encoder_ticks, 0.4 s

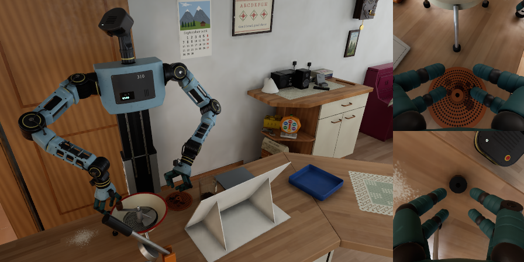R joints 64 52 -105 101 65 -60 -65, 398 -231 951, 0 0 -100, -54 84 0, 32, tips 19 -24 130, 19 24 130, -19 23 130, -19 -24 130. L joints 12 40 -50 102 -127 33 -114, 439 55 980, 39 -64 -66, -85 -52 0, 32, tips 19 25 109, 19 -24 109, -19 -24 109, -19 25 109. Torso joints 934. Base. Camera 1368 -198 1765, -83 34 -45, 40 92 -4
2781,2641,855,3201,2783,1364,1313,32,19,-24,130,19,24,130,-19,23,130,-19,-24,130,2185,2504,1478,3207,598,2420,756,32,19,25,109,19,-24,109,-19,-24,109,-19,25,109,934,0,0,2048

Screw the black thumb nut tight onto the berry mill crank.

2756,2603,826,3135,2771,1417,1311,23,19,-19,131,19,19,131,-19,19,130,-19,-18,131,2185,2504,1478,3208,597,2420,756,32,19,25,109,19,-24,109,-19,-25,109,-19,24,109,934,0,0,2048
